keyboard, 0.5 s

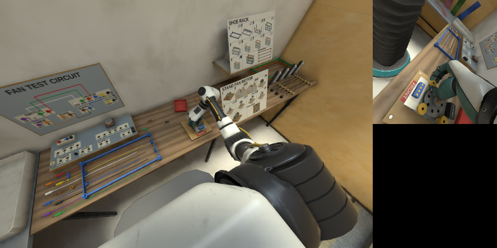R 58 660 455, 0 100 0, -83 0 -55, 12, tips 15 34 123, 24 61 125, 6 61 124, -10 41 58, -21 40 53. Base. Head -29 55. Camera 1553, 0 82 57, 100 0 0

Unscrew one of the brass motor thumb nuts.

> q1 x12 thumb -1 -13 4 index 1 7 3 middle 0 6 2 ring 0 1 -1 little 0 1 -1
